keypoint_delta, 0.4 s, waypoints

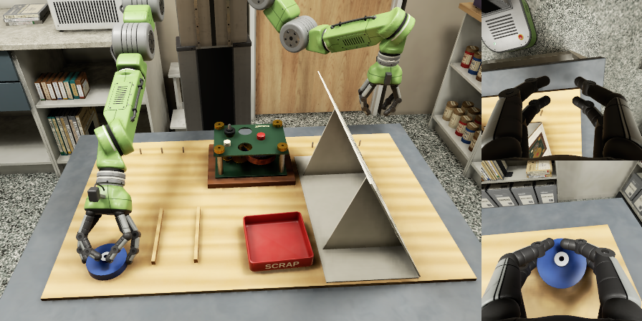R -295 659 524, -3 65 -76, -100 -1 4, 9, tips 18 -18 143, 18 6 139, -18 46 147, -18 -47 147. L 405 619 1048, -1 100 0, 100 1 -10, 38, tips 18 27 147, 18 -27 147, -18 -27 147, -18 27 147. Base. Camera 698, -1 61 79, 100 2 0

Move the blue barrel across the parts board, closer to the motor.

R500460500537500499463500501t500487504i500525507m500472497r500530497 L500500501505500499496499499t500500500i500500500m500500500r500500500 B500499500
